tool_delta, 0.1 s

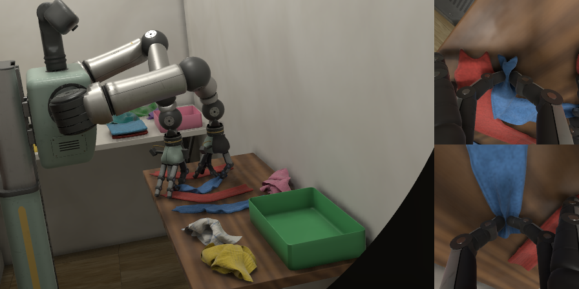R -55 669 1956, 0 100 1, -89 0 45, 0, tips 0 -11 143, 23 84 143, 0 7 144, -23 82 144. L -193 669 1879, 0 100 -1, 53 0 85, 1, tips 0 11 144, 23 -88 140, 0 -8 145, -23 -82 143. Base. Camera 686, -3 27 96, 100 9 0

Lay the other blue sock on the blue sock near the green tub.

R500500502500500500499t500506498i500504497m500491496r500495501 L500500502500500500499t500492497i500499500m500510496r500505502 B500500500
